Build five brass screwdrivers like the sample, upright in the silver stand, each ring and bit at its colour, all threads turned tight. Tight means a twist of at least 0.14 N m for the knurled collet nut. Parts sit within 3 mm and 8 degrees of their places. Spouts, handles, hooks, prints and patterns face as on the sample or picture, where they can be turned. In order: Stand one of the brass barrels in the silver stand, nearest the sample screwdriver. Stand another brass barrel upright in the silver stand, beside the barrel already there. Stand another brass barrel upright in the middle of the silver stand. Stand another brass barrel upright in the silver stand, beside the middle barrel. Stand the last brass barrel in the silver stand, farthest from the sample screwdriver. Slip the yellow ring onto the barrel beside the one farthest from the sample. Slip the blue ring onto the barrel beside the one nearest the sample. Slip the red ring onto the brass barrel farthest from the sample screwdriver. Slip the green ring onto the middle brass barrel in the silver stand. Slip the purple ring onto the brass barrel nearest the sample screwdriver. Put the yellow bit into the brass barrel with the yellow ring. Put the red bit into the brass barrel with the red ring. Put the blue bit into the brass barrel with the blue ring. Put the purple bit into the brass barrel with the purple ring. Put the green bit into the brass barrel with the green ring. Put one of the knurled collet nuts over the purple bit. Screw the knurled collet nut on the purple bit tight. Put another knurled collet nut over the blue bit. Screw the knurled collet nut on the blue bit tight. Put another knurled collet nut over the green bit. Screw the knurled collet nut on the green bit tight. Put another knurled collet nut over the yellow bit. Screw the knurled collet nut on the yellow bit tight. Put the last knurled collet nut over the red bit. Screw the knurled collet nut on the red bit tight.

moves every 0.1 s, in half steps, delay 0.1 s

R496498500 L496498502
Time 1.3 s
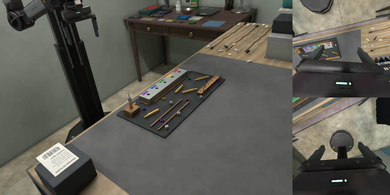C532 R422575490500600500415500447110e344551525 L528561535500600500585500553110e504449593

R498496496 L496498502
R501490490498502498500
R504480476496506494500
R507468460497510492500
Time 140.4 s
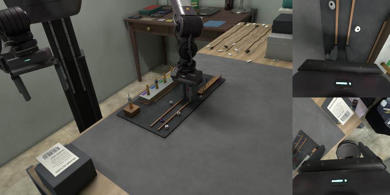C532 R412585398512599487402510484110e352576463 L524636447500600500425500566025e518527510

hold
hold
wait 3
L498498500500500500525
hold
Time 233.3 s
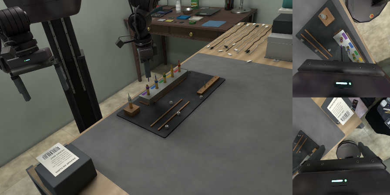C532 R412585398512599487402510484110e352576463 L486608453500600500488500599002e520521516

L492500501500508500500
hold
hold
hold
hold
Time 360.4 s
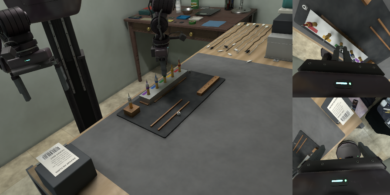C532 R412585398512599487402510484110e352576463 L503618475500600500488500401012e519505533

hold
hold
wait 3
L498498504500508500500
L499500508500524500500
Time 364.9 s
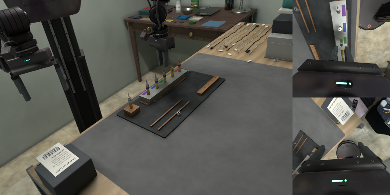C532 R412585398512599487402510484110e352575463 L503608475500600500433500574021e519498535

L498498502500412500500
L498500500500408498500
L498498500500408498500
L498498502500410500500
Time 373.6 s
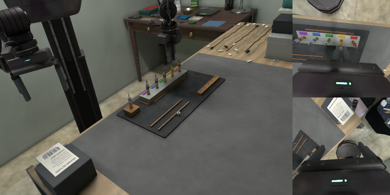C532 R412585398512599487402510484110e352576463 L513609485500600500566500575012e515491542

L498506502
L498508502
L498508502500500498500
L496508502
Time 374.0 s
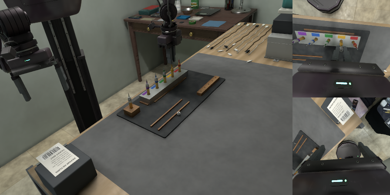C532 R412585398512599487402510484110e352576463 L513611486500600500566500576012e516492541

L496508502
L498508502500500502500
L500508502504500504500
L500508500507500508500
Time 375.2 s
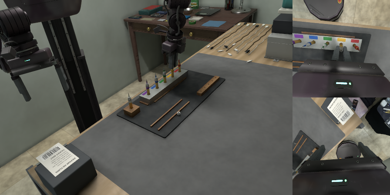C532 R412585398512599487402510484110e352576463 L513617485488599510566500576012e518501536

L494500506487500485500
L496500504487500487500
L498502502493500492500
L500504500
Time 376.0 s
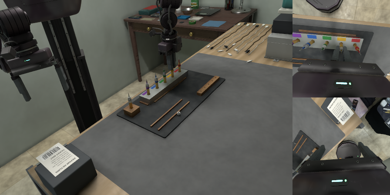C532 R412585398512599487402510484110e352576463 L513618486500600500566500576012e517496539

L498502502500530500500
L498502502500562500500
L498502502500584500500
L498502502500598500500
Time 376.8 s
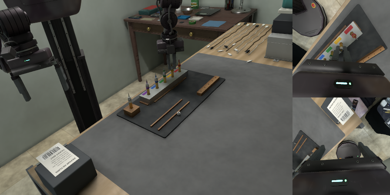C532 R412585398512599487402510484110e352576463 L513618486500600500599500487012e517495538

L498502500500604500500
L498502502500604498500
L498502502500606498500
L498502502500606500500
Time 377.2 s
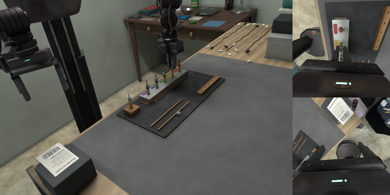C532 R412585398512599487402510484110e352576463 L513618486500600500560500420012e517495538

L498502502500606500500
L498502502500606500500e500508504
L498502502500606500500
L498502502500606500500
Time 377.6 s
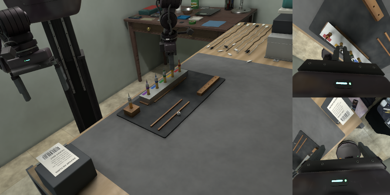C532 R412585398512599487402510484110e352576463 L513618486500600500485500401012e517495538

L498502502502604500500
L498500502502604500500
L498500502500606500500
L498500502500606500500
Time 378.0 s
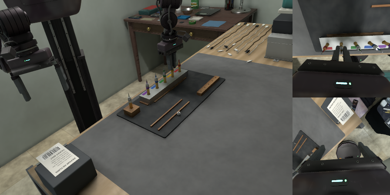C532 R412585398512599487402510484110e352576463 L513618486500600500419500442012e517495538

L498500502500606498500
L498500502500604498500
L498500502500604500500
L498500502502604500500
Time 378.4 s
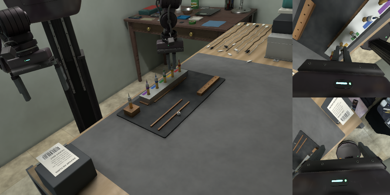C532 R412585398512599487402510484110e352576463 L513618486501600500402501518012e517494537

L498500502502604500500
L498500502500600500500
L500500502500586500500
L500500502500566498500
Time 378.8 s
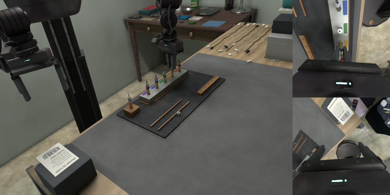C532 R412585398512599487402510484110e352576463 L513618486500600500443500582012e518494537

L498500502500536498500
hold
L500500502500502500500
hold
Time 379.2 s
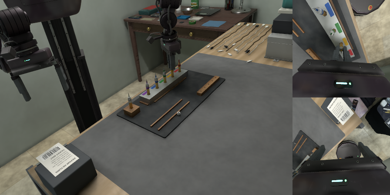C532 R412585398512599487402510484110e352576463 L513618486500600500471500596012e518494537

hold
L498500500500498498510
L498498500500492498500
L500498500500464500500
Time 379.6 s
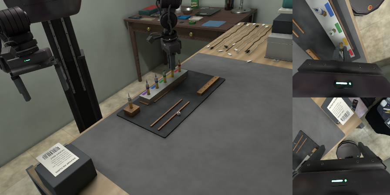C532 R412585398512599487402510484110e352576463 L513618486500600500472500596012e518494537

L500498500500432500500
L498498502500410498500
L496498502500398498500
L496498500498392500500
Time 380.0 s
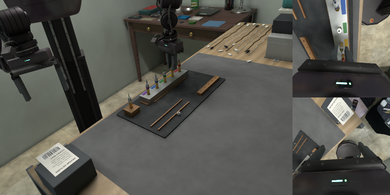C532 R412585398512599487402510484110e352576463 L513618486500600500432500574022e518494537

L498498500498392500500
L498498502500392500500
L498498502500390500500
L498498502500392500500
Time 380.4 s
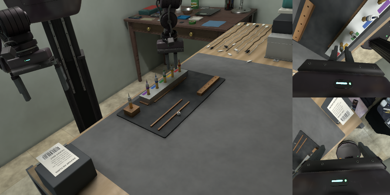C532 R412585398512599487402510484110e352576463 L513618485500600500400500500022e518494537

L498498502500392500500
L498500502500392498500
L498500502500392498500
L496498502498392500500
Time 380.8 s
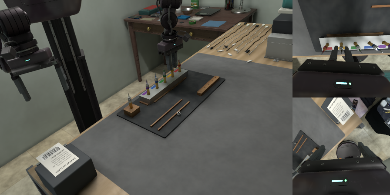C532 R412585398512599487402510484110e352576463 L513618485500600500432500426022e518495537

L496498500498392500500
L498498500500392500500e500512506
L498498502500392500500
L498498500500392500500
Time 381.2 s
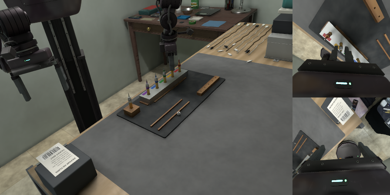C532 R412585398512599487402510484110e352576463 L513618486500600500509500400022e517495538

L498498502500392500500
L498498502500392500500
L498498502500390500500
L498498502500390500500
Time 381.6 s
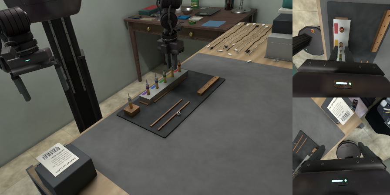C532 R412585398512599487402510484110e352576463 L513618485500600500579500439022e517496538

L498498502500392500500
L498498502500392500500
L498498502500392498500
L498498500500392498500
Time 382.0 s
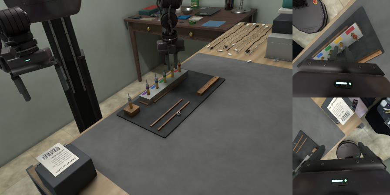C532 R412585398512599487402510484110e352576463 L513618486500600500598500518022e517496539

L496498500498396500489
L498498502498414500500
L498498502500438500500
L498500500500468500500
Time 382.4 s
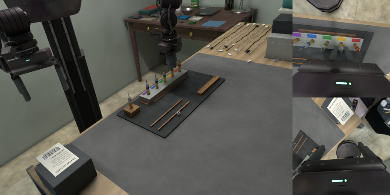C532 R412585398512599487402510484110e352576463 L513618485500600500560500580022e517496539

hold
L498498502500500500497
L498498502500500500500
hold
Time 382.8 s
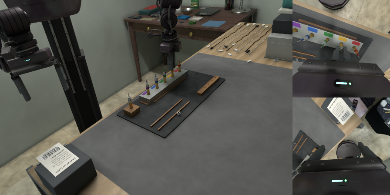C532 R412585398512599487402510484110e352576463 L513618485500600500547500588012e517496539

hold
L498498502500530500500
L498498502500564500500
L498498502500588500500
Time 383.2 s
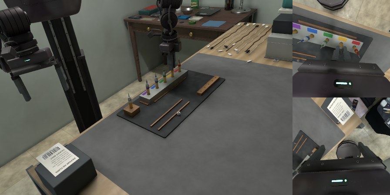C532 R412585398512599487402510484110e352576463 L513618485500600500555500583012e517496539

L498498502500600500500
L498498502500606500500
L498498502500608498500
L498498502500608498500
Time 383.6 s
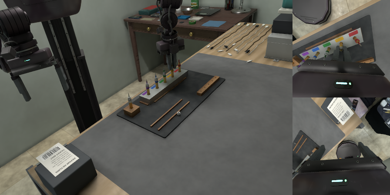C532 R412585398512599487402510484110e352576463 L513618485500600500597500525011e517496538

L498498502500608500500
L498498502500606500500
L498498502500608500500
L498498502500608498500e500508502
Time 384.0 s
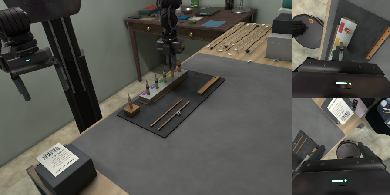C532 R412585398512599487402510484110e352576463 L513618485500600500584500446011e517495538

L500498502500608498500
L498498500500608500500
L498498500500608500500
L498498500500608498500
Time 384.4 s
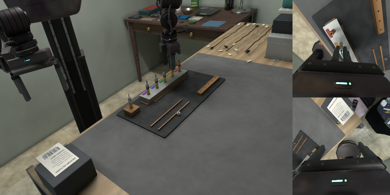C532 R412585398512599487402510484110e352576463 L513618486500600500518500402011e517495538

L498498500500608498500
L498498500500606500500
L498498502500608500500
L498498502500608500500
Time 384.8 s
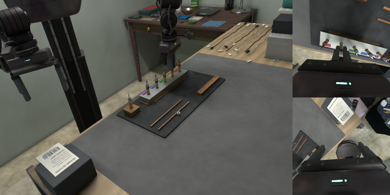C532 R412585398512599487402510484110e352576463 L513618485500600500440500420011e517495538

L498498502500608500500
L498498502500608500500
L498498502500608498500
L498498502500606498500
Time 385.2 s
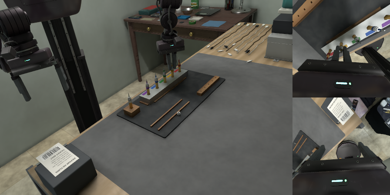C532 R412585398512599487402510484110e352576463 L513618485500600500400500490011e518495537

L498498500500608500500
L498498500500608500500
L498498500500604500500
L498498500500590500500
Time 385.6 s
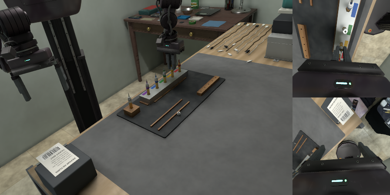C532 R412585398512599487402510484110e352576463 L513618486500600500425500566011e518494537

L498498500500568500510
L498498502500540500500
L498498502500518498500
L498498502500506498500
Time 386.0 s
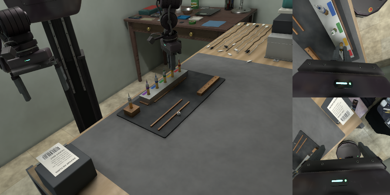C532 R412585398512599487402510484110e352576463 L513618485500600500468500595011e518494536

L498498500500502500500
hold
L498498502
hold
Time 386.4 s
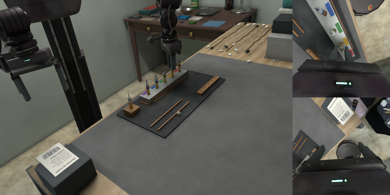C532 R412585398512599487402510484110e352576463 L513618485500600500471500596021e518494536

hold
L498498502500464500500
L498498502500428500500
L498498502500408500500
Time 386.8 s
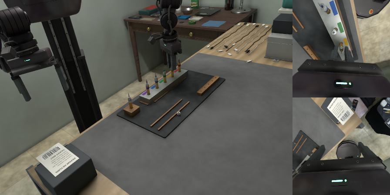C532 R412585398512599487402510484110e352576463 L513618485500600500454500589021e518494536

L498498500500398500500e500508504
L498498500498394498500
L498498502500392498500
L496498504500390500500
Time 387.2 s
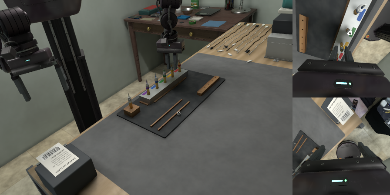C532 R412585398512599487402510484110e352576463 L513618485501600500405501531021e518494537

L496498500498390500500
L498498500500392500500
L498498502500394500500
L498498502500392500500
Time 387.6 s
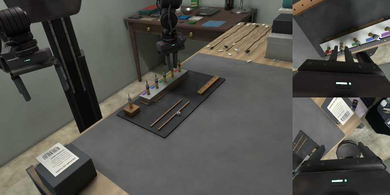C532 R412585398512599487402510484110e352576463 L513618485500600500413500450021e518495537

L498498502500392500500
L498498502500392500500
L498498502500392498500
L498498502500392498500
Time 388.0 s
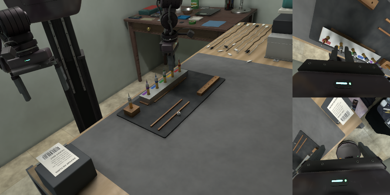C532 R412585398512599487402510484110e352576463 L513618485500600500478500403021e518495538

L496500500498392500500
L496500500498392500500
L498498502500390500500
L498496502500392500500e500510504
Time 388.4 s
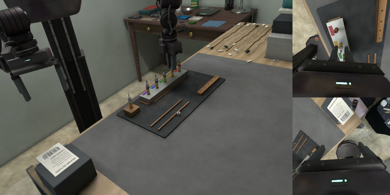C532 R412585398512599487402510484110e352576463 L513618485500600500557500418021e517495538

L498498502500392500500
L498498500500392500500
L498500502500392500500
L498498500500392500500
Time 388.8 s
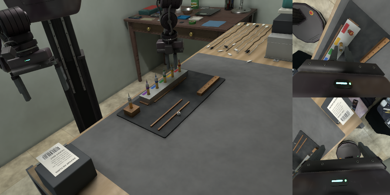C532 R412585398512599487402510484110e352575463 L513618485500600500599500486021e517496539

L498498502500392500500
L498498502500392500500
L498498502500396500489
L498498502500414500500
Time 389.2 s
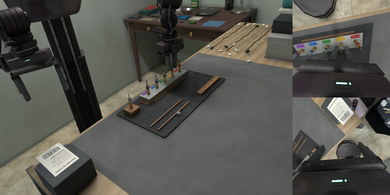C532 R412585398512599487402510484110e352575463 L513618485500600500577500564021e517496539

L498498502500438498500
L498498502500468498500
L498498502498490500500
L498498502498498500497
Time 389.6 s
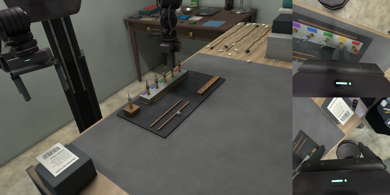C532 R412585398512599487402510484110e352575463 L513618485500600500547500588012e517496539

L498498502500500500500
hold
hold
L498498500500532500500
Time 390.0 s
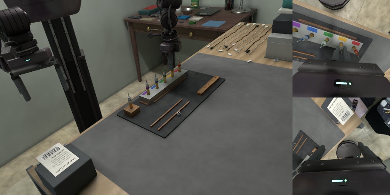C532 R412585398512599487402510484110e352575463 L513618486500600500547500588011e517496539

L498498500500564500500
L498498502500586500500
L498498502500600500500
L498498502500606498500
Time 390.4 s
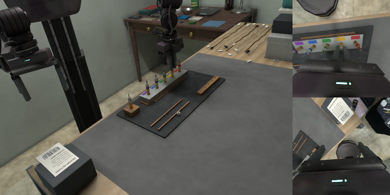C532 R412585398512599487402510484110e352575463 L513618485500600500585500553011e517496539

L498498502500608498500
L498498502500608500500
L498498502500608500500
L498498502500608498500
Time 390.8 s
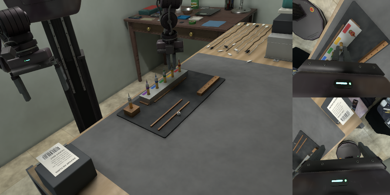C532 R412585398512599487402510484110e352575463 L513618485500600500597500474011e517495538

L498498502500608498500
L500498502502608498500e500508502
L500498502502606500500
L498498500500608500500
